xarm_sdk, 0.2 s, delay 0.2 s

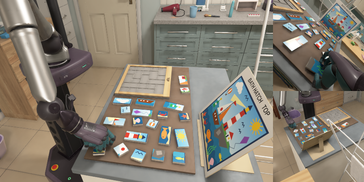R 498 -191 11, 1 0 -100, 82 57 1, 22, tips 17 21 107, 17 72 108, 6 44 68, -9 40 61, -20 39 55. Camera 883 -477 579, -48 66 -58, 83 55 -5
arm.set_servo_cartesian([498.0, -190.8, 10.7, 179.6, 0.0, 124.6])
arm.set_gripper_position(195)
arm.move_thumb(16.8, 20.6, 106.8)
arm.move_index(17.4, 71.7, 107.6)
arm.move_middle(6.0, 43.5, 68.2)
arm.move_ring(-9.5, 39.5, 60.5)
arm.move_little(-20.4, 39.0, 54.8)

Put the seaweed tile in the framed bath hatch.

arm.set_servo_cartesian([482.6, -143.3, 43.4, 179.5, 0.1, 111.8])
arm.set_gripper_position(64)
arm.move_thumb(16.7, 29.5, 103.8)
arm.move_index(18.7, 62.7, 104.5)
arm.move_middle(6.0, 43.6, 63.7)
arm.move_ring(-9.4, 40.4, 57.1)
arm.move_little(-20.8, 40.0, 51.7)
